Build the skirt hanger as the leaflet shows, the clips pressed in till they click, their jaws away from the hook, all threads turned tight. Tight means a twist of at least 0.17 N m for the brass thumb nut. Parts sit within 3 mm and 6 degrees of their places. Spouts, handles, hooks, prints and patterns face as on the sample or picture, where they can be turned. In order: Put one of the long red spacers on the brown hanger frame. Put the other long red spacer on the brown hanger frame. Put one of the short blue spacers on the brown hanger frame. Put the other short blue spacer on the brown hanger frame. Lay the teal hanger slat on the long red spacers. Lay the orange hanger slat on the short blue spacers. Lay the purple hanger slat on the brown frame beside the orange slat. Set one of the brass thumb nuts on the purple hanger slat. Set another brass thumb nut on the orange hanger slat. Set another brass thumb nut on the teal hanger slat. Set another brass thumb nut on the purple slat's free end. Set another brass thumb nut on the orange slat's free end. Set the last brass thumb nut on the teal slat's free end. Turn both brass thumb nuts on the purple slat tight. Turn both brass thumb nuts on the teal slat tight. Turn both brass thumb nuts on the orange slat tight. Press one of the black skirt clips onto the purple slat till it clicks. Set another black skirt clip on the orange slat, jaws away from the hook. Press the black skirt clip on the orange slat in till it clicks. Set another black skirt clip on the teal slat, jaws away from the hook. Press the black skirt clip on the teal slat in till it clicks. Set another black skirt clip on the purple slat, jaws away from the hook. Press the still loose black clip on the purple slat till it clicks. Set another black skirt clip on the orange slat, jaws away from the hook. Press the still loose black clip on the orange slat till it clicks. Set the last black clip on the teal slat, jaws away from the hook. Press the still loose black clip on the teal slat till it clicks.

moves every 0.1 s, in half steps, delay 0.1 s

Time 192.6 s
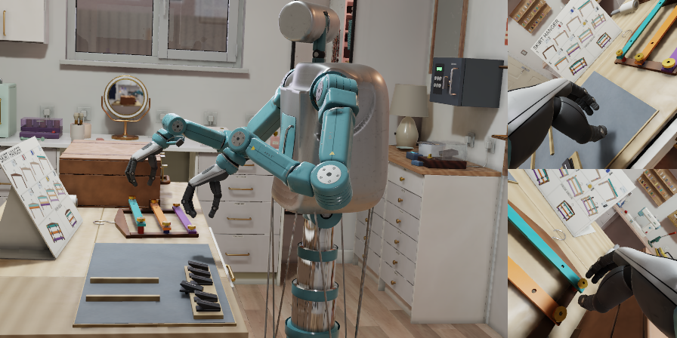C509 R412605827499600501406500465033t515523624i524571625m507572625e497573869 L471601707500600500600500498031t515477624i523431625m506430625e550571661

R526500507498460501500 L486506561500520500500
R528500507498460501500 L485506561500518500500i500498501
R528502507499460498500 L486506561502518499500
R528502507499460498500 L487504563502520499500
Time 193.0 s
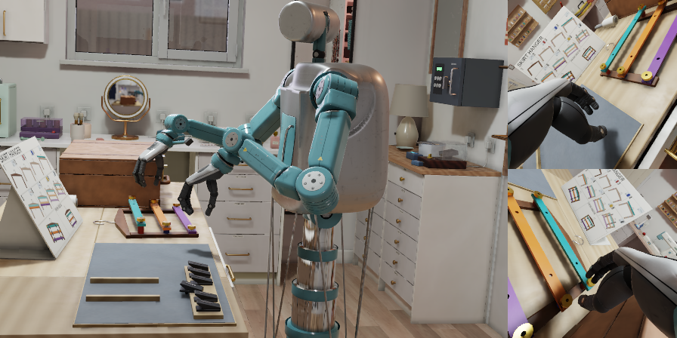C509 R418605828499600500420500440033t515523624i524571625m507572625e500570875 L468602719500600500599500484033t515477624i523429625m506429625e543576668

R528500507500460500500 L486506561500520500500
R528500507500460500500 L487506563500518500500
R526502507500460500500 L487506563500518500500
R528502507500460500500 L485504561501520502500
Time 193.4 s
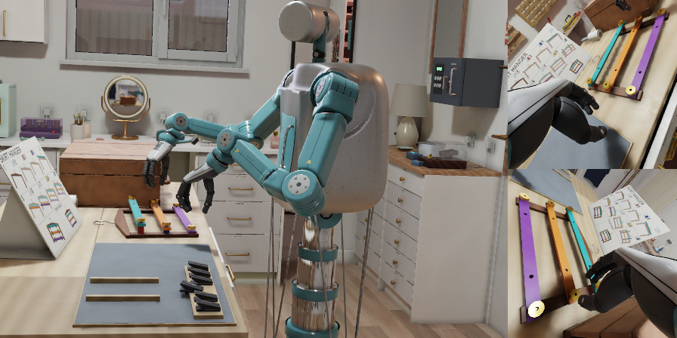C509 R425605830500600500444500417033t515523624i524571625m507572625e501567879 L465604734500600500595500469034t515478624i524429626m506429625e535579675

R528500507500460500500 L486506559501518502500
R528500507501460497500 L487504556500518500500
R526500507501460497500 L489504551500516500500
R526502507500460500500 L489504545502514499500
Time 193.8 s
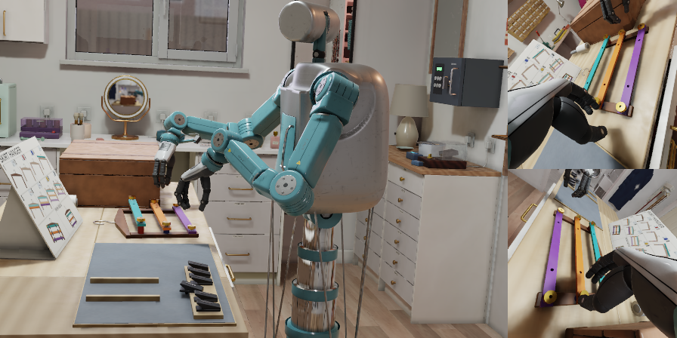C509 R431605831500600500470500405033t515523624i524571625m507572625e500565881 L462605746500600500590500457034t515478624i524429626m506429625e528581682

R528502507500460500500 L493506537502512499500
R528500507500462500500 L494510530500510500500
R526500507500462500500 L496516523500506500500
R524504506500466500500 L495520515500504500500
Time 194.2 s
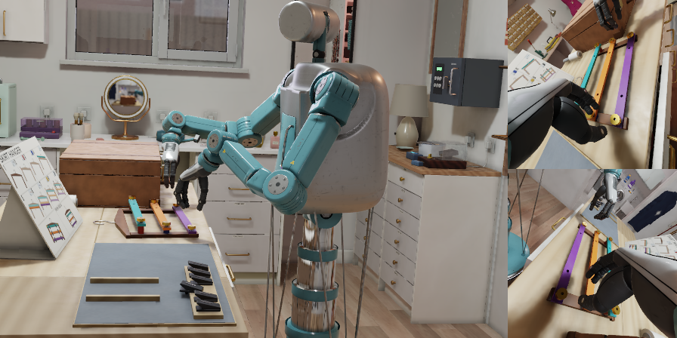C509 R436605832500600500495500400033t515523624i524571625m507572625e499564882 L461606753500600500587500450034t515478624i524429626m506429625e524581687

R518514504499474498500 L499522509
R511524502501484497500 L500520504
R506528500502492499500 L500514500
R503524501 L500510500
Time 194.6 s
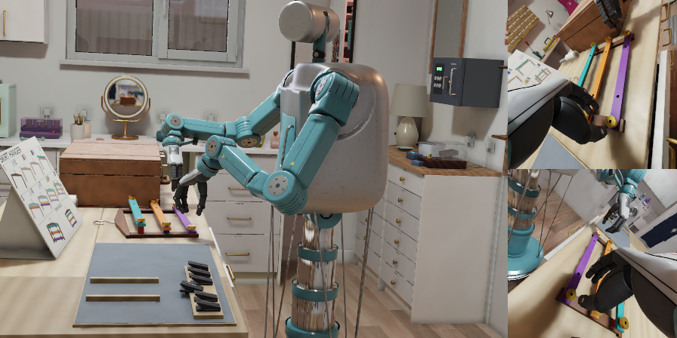C509 R440609833500600500515500401033t515523624i524571625m507572625e498564881 L460611755500600500586500448034t515478624i524429626m506429625e525582689

R501516502
hold
hold
hold
R500506500 L500506500
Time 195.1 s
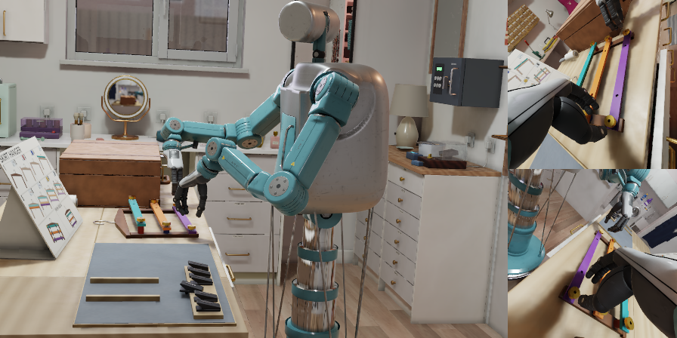C509 R440612834500600500515500401033t515523624i524571625m507572625e499565881 L460612755500600500586500448034t515478624i524429626m506429625e525582689

R502514499 L501514502
R503526501 L500526504
R505534502 L500532506
R503532503 L502532506
